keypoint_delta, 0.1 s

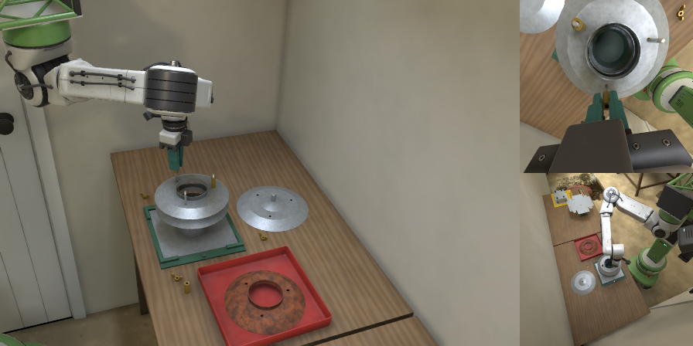R -186 842 1202, 0 100 0, -32 0 -95, 13. Base. Camera 1044, 4 58 81, 100 -6 0

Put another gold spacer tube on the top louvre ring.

R499501499499500497502501506 B500500500
